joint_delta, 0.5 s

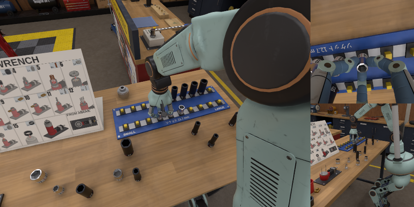R joints -6 11 109 -4 49 -40, 420 41 43, 0 -3 -100, 65 76 -2, 13, tips 0 -14 145, 13 8 145, -12 7 145. Torso joints 179. Base. Camera 53 186 565, 62 -21 -75, -32 -95 0

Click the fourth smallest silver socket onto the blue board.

R501481489509531494507t500495500i504502501m496502501 B500500500
